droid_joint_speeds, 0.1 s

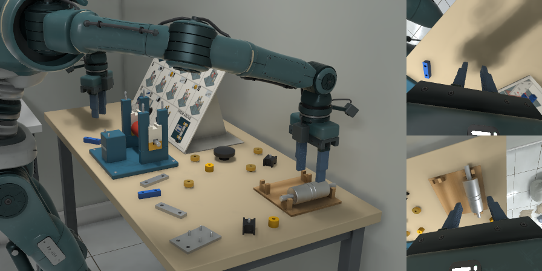R joints 90 56 -110 59 -79 72 2, 528 -489 82, 1 0 -100, 0 -100 0, 57. L joints 82 59 -114 137 -116 73 -148, 275 206 49, -1 0 -100, 77 64 -1, 30. Torso joints 432. Base. Camera -207 -1340 576, 45 82 -35, 88 -48 1

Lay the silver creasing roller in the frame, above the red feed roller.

[-0.28, -0.18, 0.04, -0.33, 0.14, -0.11, -0.17, 0.48, 0.00, -0.01, 0.00, -0.01, 0.01, 0.00, -0.01, 0.73, -0.001, 0.000, 0.000, 0.00]
